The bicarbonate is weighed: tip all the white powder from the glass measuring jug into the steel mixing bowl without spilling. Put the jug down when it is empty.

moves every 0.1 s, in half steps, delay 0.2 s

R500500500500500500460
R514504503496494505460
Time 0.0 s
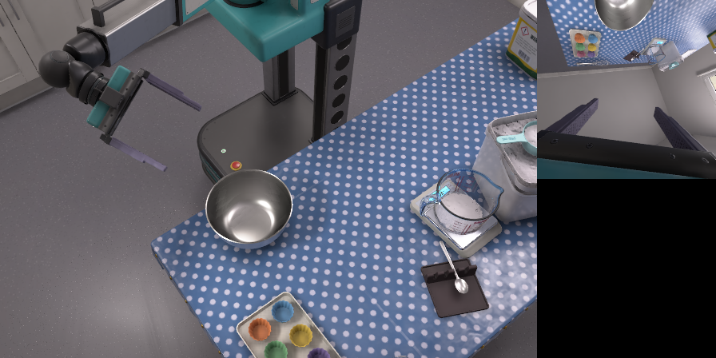C556 R447704415586535463550458576128e398685462

R538510510488486512460
R566518517481478518500
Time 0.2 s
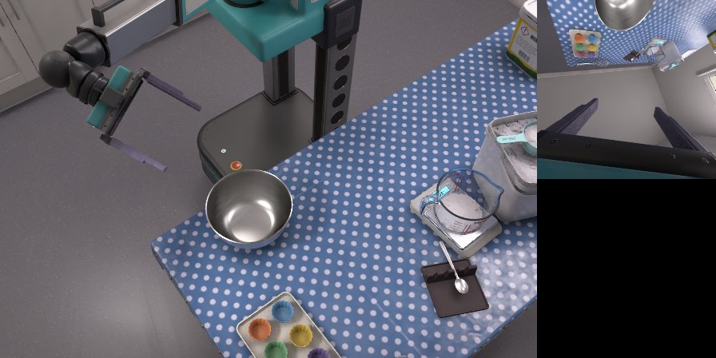C556 R448704415586536464549460577128e398685462

R586526523475472524460
R595530527473468528460
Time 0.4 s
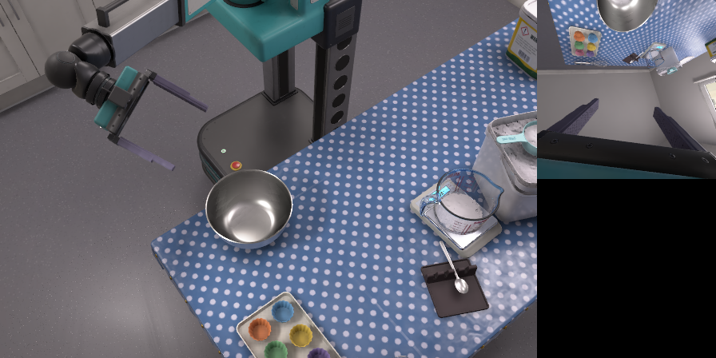C556 R454706417586539468545468583103e404685461

R598534528471466529460
R598538528471466529460
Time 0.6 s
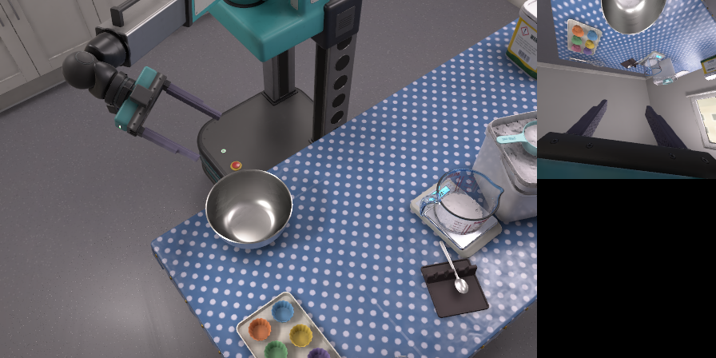C556 R464709420585545473538482591088e413684461

R598540528471468526460
R598540528471468526470
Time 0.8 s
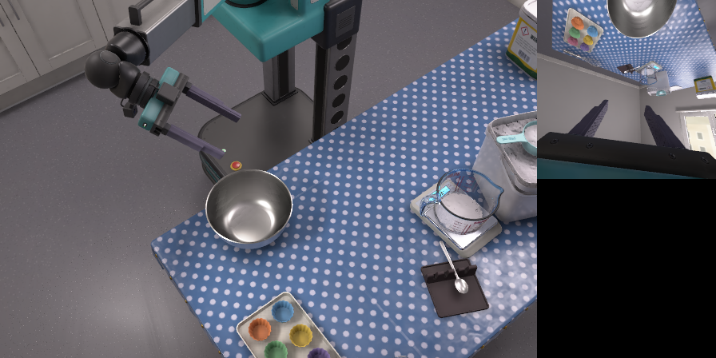C556 R475713423583551479527496596061e424684461

R595542527473468528500
R593544526473468528500
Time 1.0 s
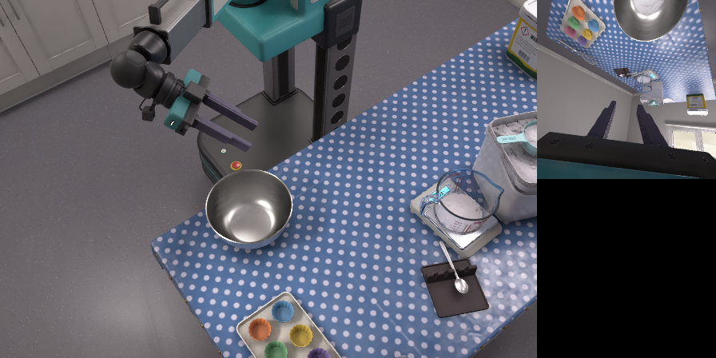C556 R485718426580557482516508598048e435684461

R592546525473468528500
R592546525473468528500
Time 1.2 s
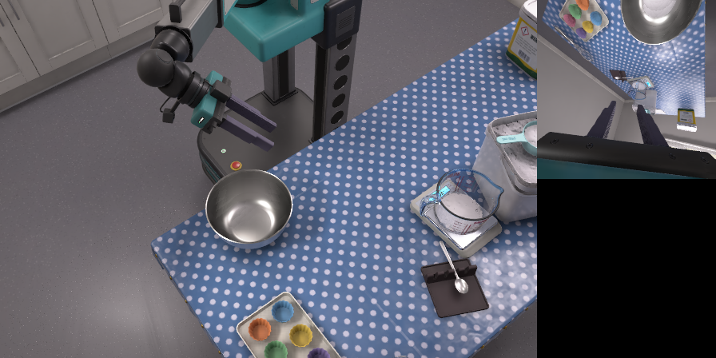C556 R495722428576563485502520598031e446685462

R592548525471468526500
R592548525471468526500
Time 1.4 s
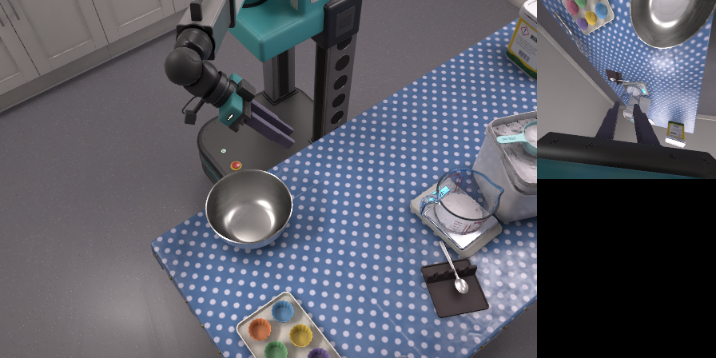C556 R505728431571570487488529595031e458685464

R591550523473468528500
R589552521473468528500
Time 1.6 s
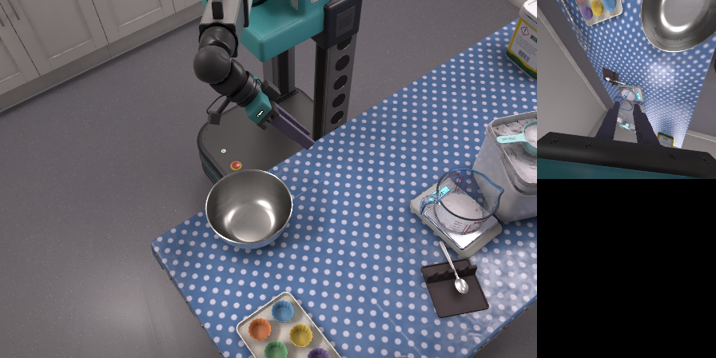C556 R515733434565575488474537589031e469687467

R587552520471468526500
R586554519471468526500
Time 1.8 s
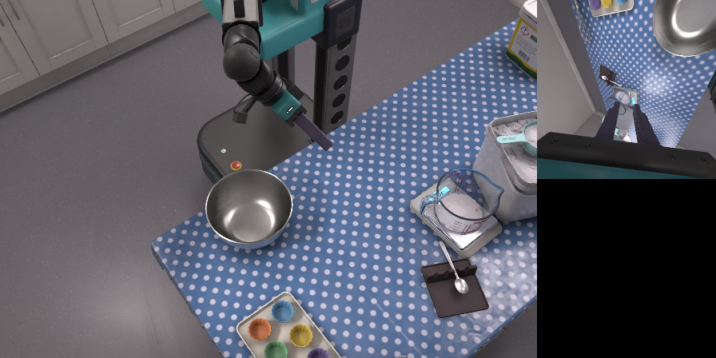C556 R525738436559580487460543581031e481689469

R587554518471468529500
R586554516471466529500
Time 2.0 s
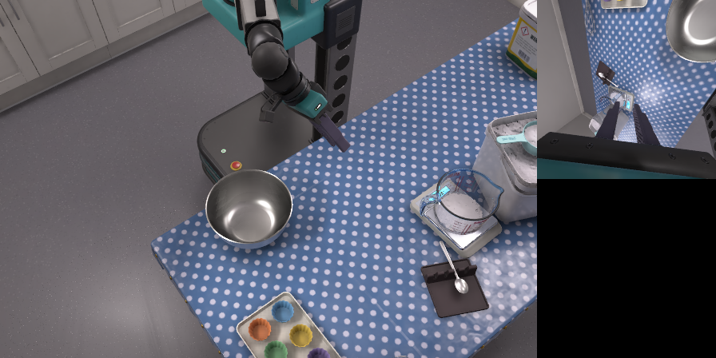C556 R534744438552584485446546570031e493691473

R586554516471466529500
R584558513469466530500
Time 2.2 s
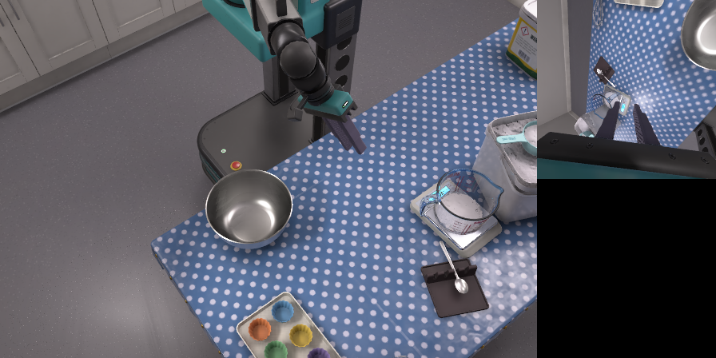C556 R543750440545587482433547558031e505694476

R586558511469464530500
R582558509469464530500
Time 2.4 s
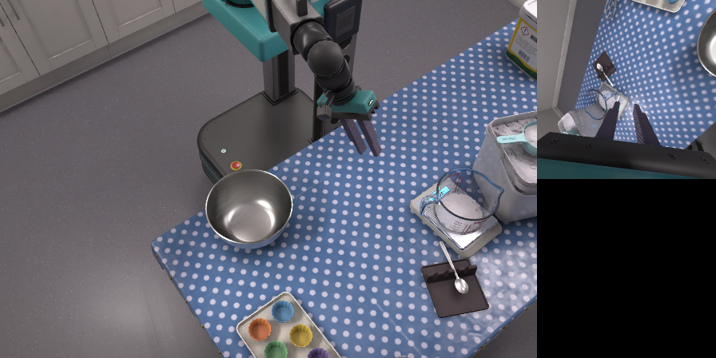C556 R552756442537590477421544543031e517698481

R580558506466464529500
R576556503466464529500
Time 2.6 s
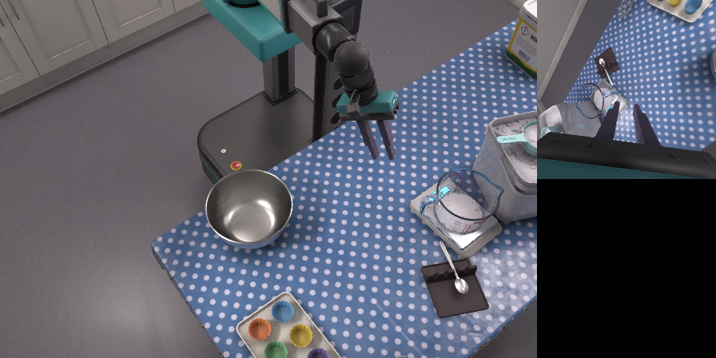C556 R561763443531591471412539527031e529703485

R573554501469464530500
R560546499473468525500
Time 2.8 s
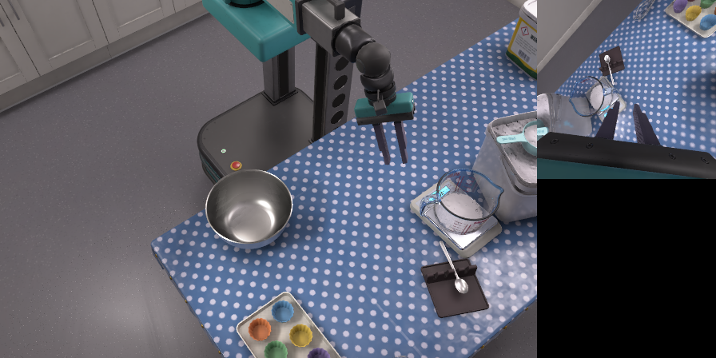C556 R570769443525590463405531510031e539709490

R547538497477474521500
R530524499485484514500
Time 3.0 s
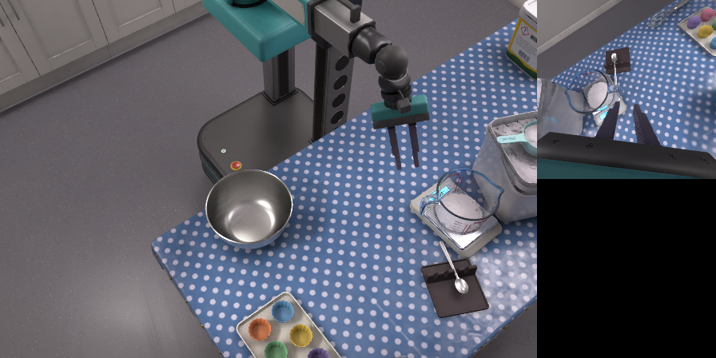C556 R577774443521588457402521495031e547714493

R513512499492492507500
hold
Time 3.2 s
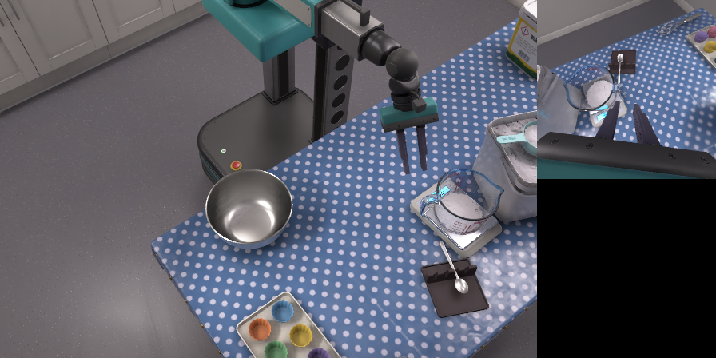C556 R580777443519586453402515488031e552718496

hold
hold
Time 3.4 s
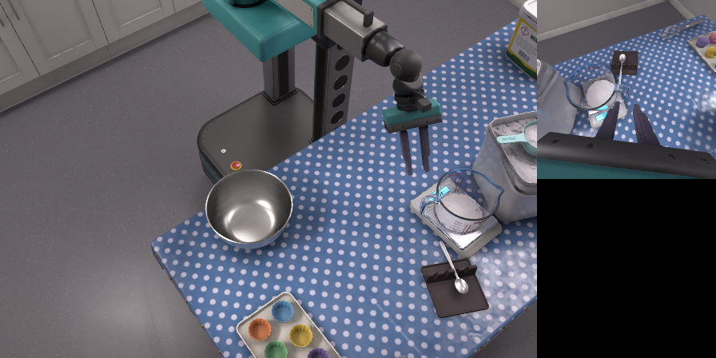C556 R581777443519586452402514486031e552718496

R501504497
R503522486
R508546474500502500500
